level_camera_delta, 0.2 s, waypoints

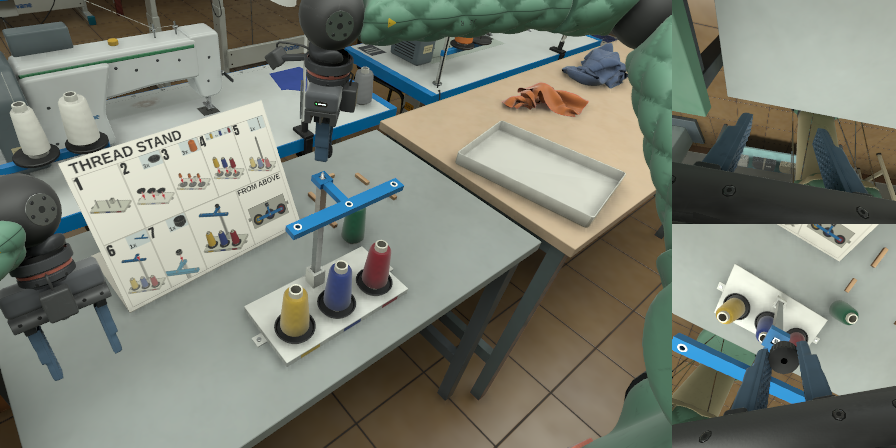R 11 408 641, 1 100 1, 15 -1 99, 27. L -291 563 336, 26 90 -35, 81 0 59, 63. Base. Camera 745, 5 67 74, 100 -8 0

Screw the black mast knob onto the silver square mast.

R501513489499498500492 L500500501500500500500 B500500500
